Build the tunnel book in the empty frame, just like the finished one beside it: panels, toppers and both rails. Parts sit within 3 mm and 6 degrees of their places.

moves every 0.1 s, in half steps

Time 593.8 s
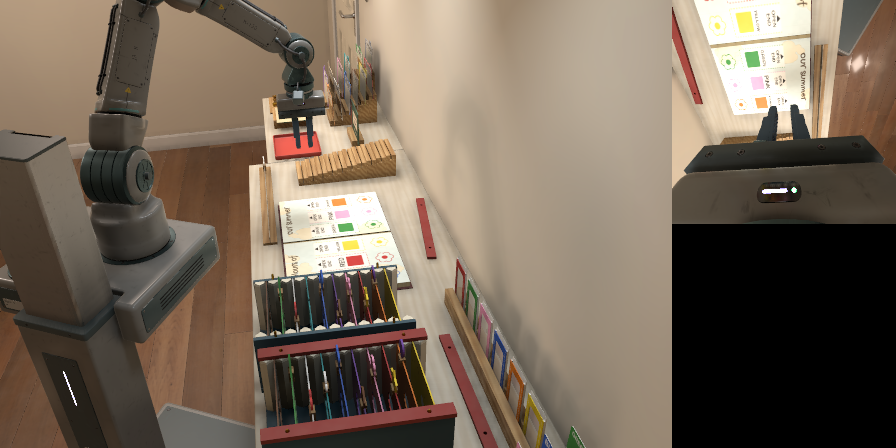C531 R470655605500600499401500487018e402551575

R439500590
R439500590
R439500590
R439502590
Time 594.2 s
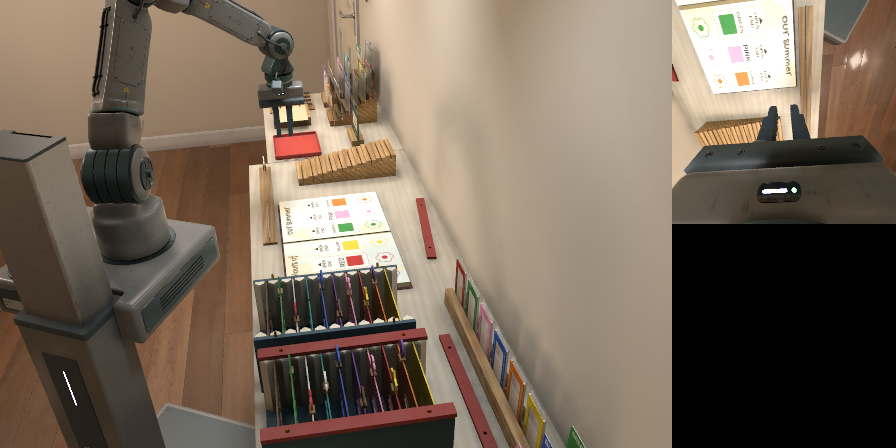C531 R456655624500600499401500487018e394553580

R438506588
R442518587
R450536584
R458558577
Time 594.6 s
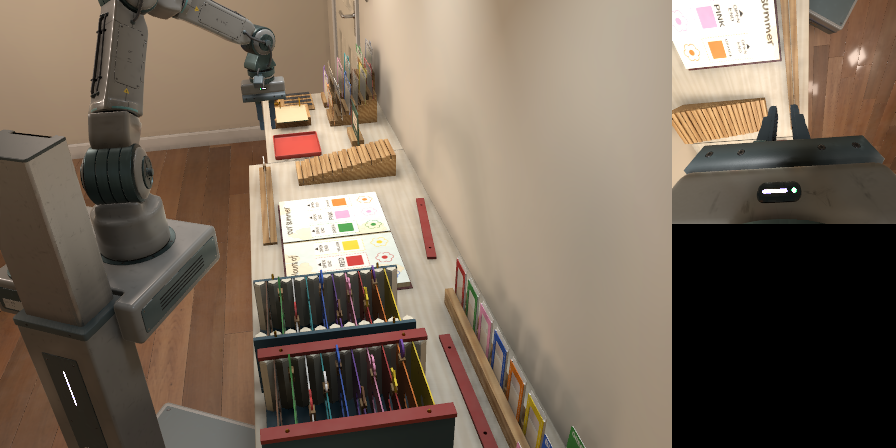C531 R443659643500600499401500487018e389560589

R469576568
R475586560e495562557
R481590554e498564554
R483588547e502562546
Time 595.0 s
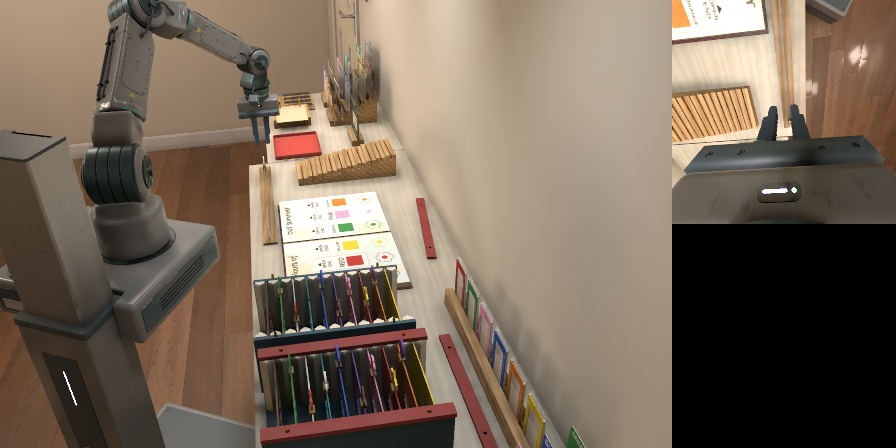C531 R437677657500600499401500487018e388573601

R486580539e504556539
R493562522e503542526
R498542507
R500522500
